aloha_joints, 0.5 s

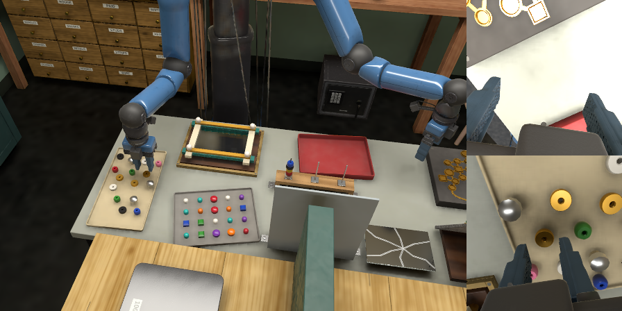R joints 28 -2 107 0 -104 -9, 395 -376 53, 0 0 -100, -33 -95 0, 34. L joints 35 34 71 1 -104 0, 548 529 137, 0 0 -100, 57 -82 0, 94. Torso joints 794. Base. Camera 1338 -244 1078, -67 12 -73, 17 99 0
[0.608, 0.597, 1.236, 0.012, -1.822, 0.007, 1.00, 0.490, -0.032, 1.860, 0.007, -1.821, -0.155, 0.36, 0.794, 0.000, 0.000, 0.000]

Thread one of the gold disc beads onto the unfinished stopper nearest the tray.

[0.608, 0.597, 1.235, 0.012, -1.821, 0.007, 1.00, 0.488, -0.040, 1.809, 0.005, -1.761, -0.154, 0.36, 0.794, 0.000, 0.000, 0.000]
